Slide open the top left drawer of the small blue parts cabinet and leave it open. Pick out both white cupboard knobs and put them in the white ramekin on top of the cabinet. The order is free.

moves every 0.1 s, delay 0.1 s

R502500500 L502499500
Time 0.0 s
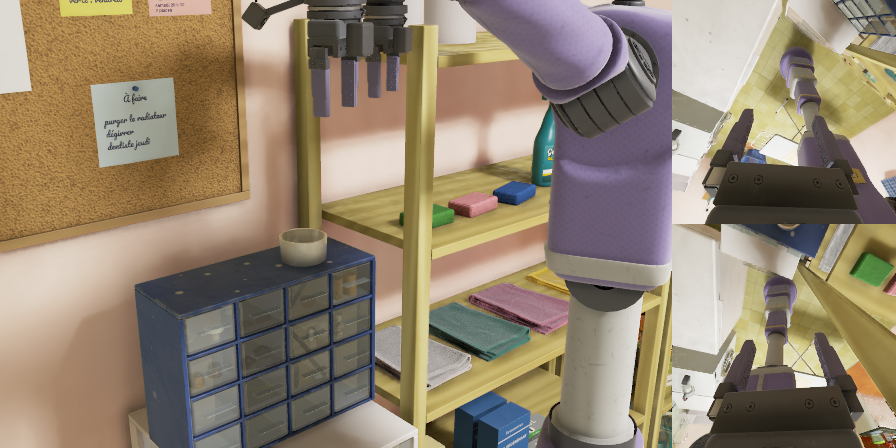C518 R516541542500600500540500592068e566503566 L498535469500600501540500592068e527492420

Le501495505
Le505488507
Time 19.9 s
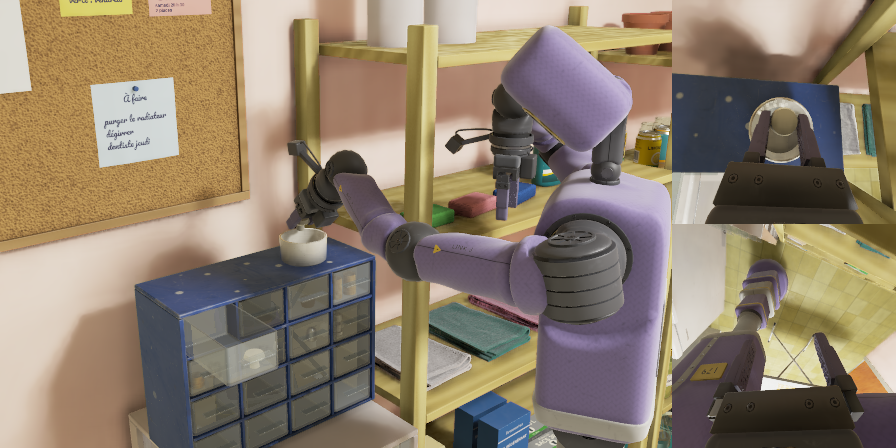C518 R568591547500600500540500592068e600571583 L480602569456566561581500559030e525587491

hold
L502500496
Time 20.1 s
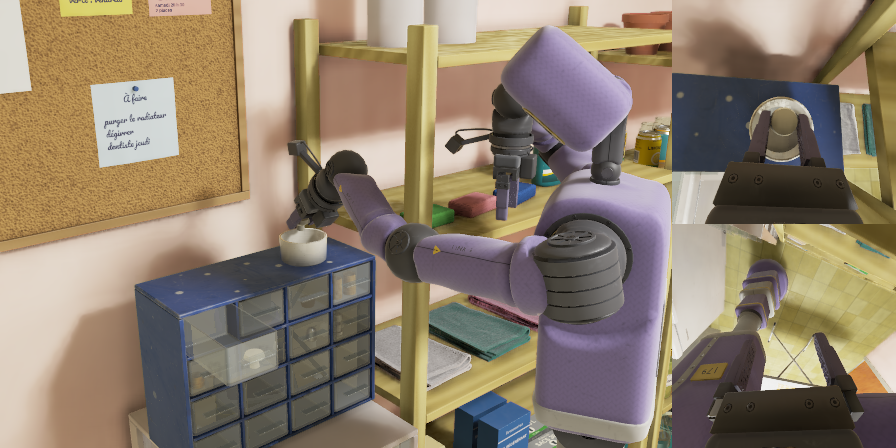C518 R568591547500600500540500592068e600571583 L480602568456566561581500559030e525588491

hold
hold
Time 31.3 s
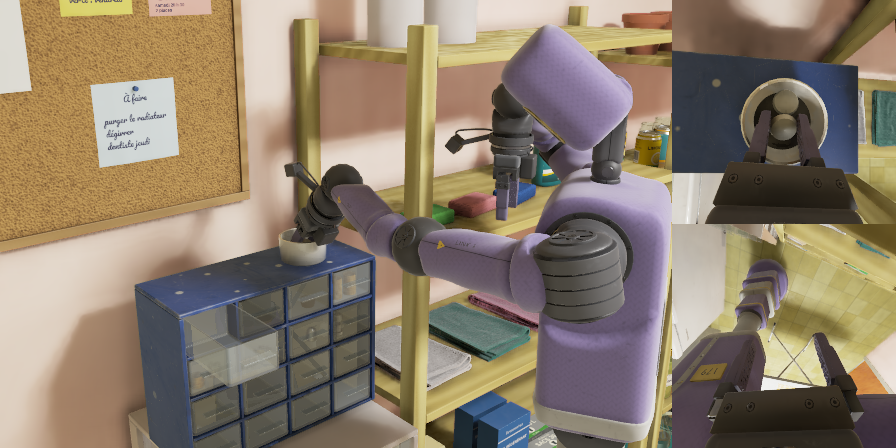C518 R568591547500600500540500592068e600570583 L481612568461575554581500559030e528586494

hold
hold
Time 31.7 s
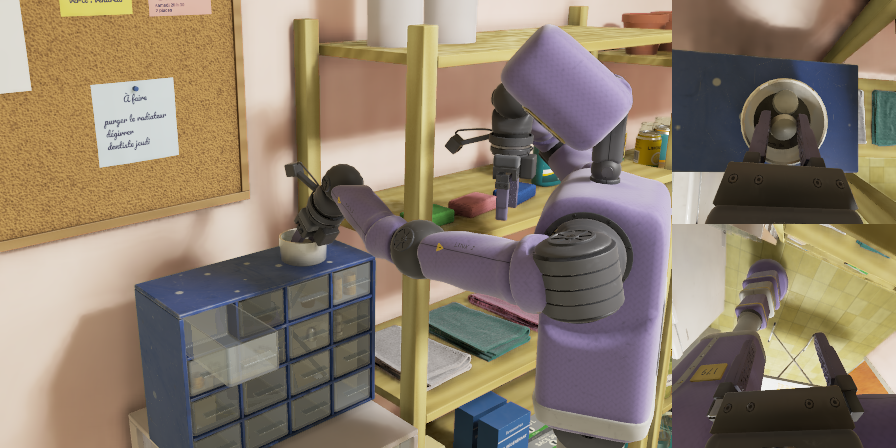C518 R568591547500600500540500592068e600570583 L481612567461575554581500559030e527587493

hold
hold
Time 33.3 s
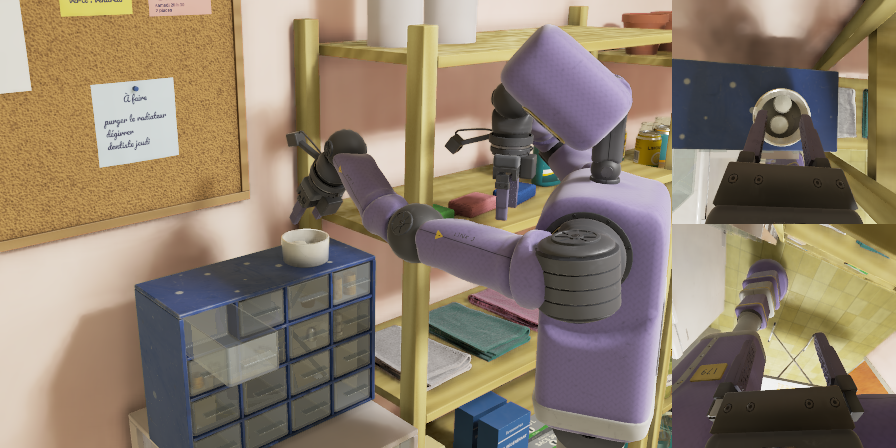C518 R568591547500600500540500592068e600570583 L484595563462577552581500559052e525580492

L513472482496500497500
L509482487498500498500
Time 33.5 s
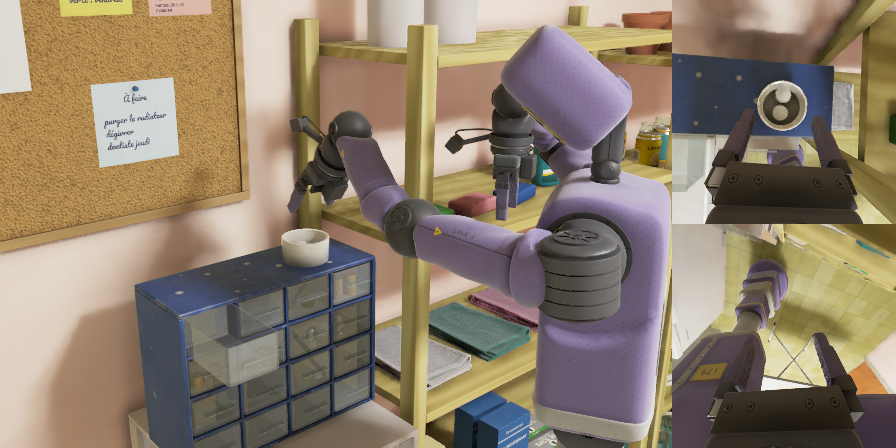C518 R568591547500600500540500592068e600570583 L487588559464580549581500559068e525577491

L505491493
hold
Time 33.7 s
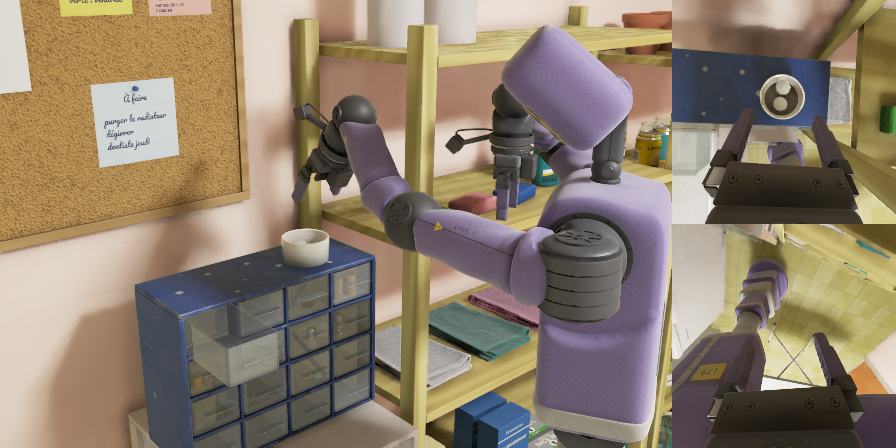C518 R568591547500600500540500592068e600570583 L488585558465581548581500559068e525576491

hold
hold
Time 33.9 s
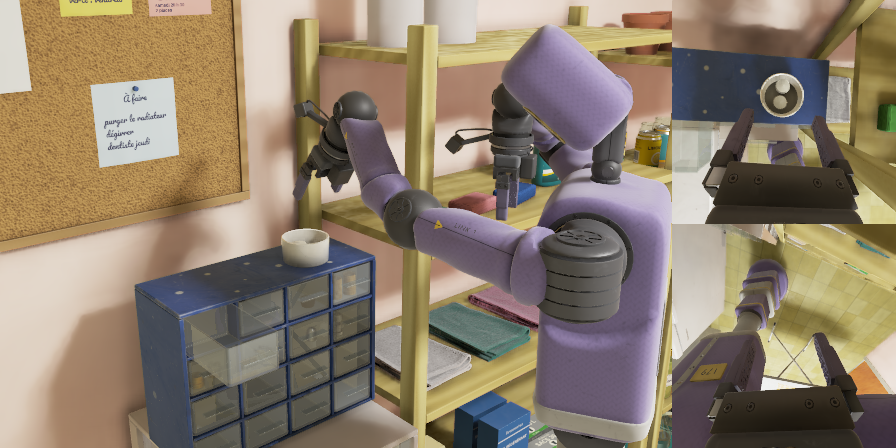C518 R568591547500600500540500592068e600570583 L488585558465581548581500559068e525576491

hold
hold
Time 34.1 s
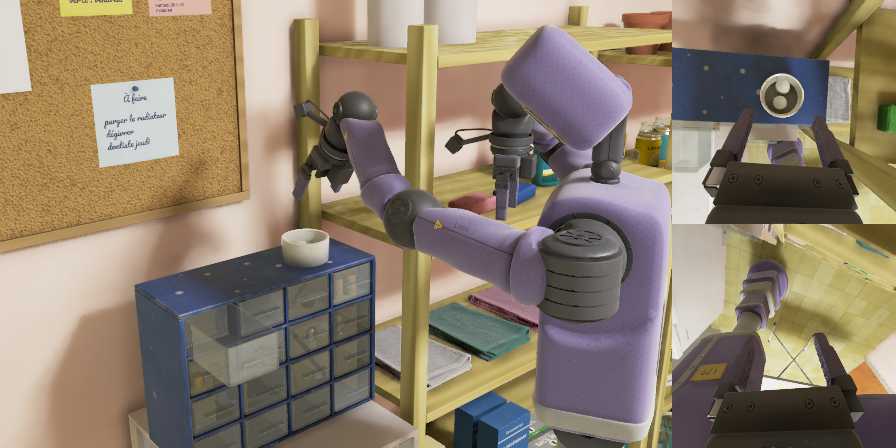C518 R568591547501600500540500592068e600570583 L488585558465581548581500559068e525576491

hold
hold
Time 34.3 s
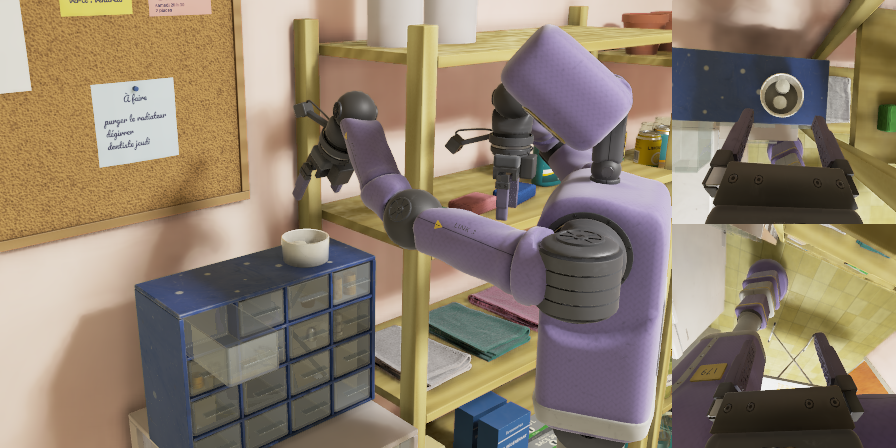C518 R568591547500600500540500592068e600570583 L488585558465581548581500559068e525576491

hold
hold
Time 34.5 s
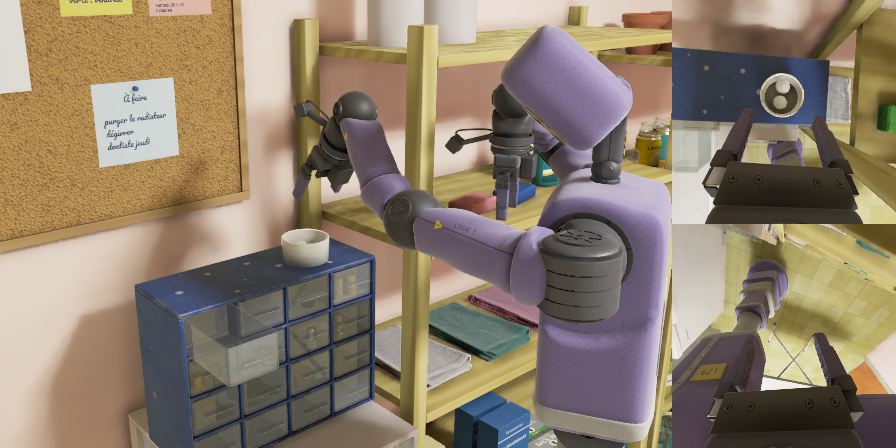C518 R568591547500600500540500592068e600570583 L488585558465581548581500559068e525576491

hold
hold
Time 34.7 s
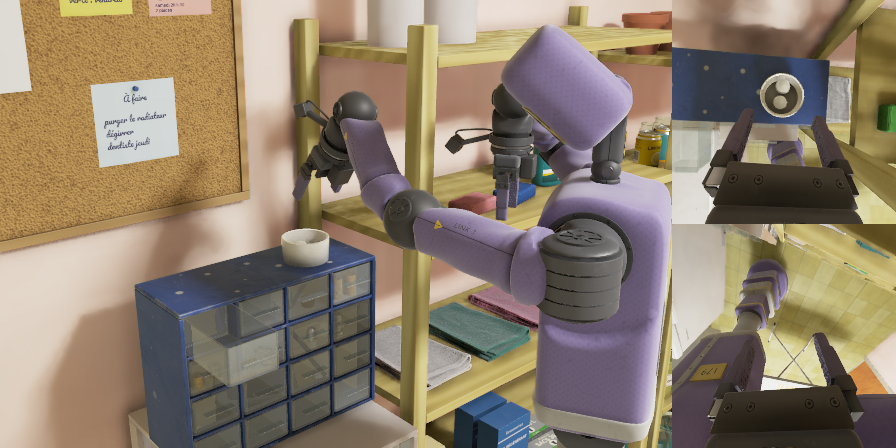C518 R568591547500600500540500592068e600570583 L488585558465581548581500559068e525576491

done
